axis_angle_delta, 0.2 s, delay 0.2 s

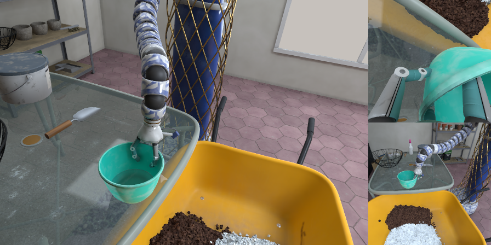R 786 323 799, 18 1 -98, 98 8 18, 31, tips 0 -2 137, 29 17 147, -29 18 146. Camera 1351 781 1474, -72 -40 -57, -53 85 7

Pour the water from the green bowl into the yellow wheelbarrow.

position: 0.0 0.0 1.3; rotation: 0.08 -1.00 0.03 0.8; gripper: 3.6; thumb: 0.0 1.4 -1.1; index: 0.2 -0.8 -0.1; middle: -0.3 -0.8 -0.1
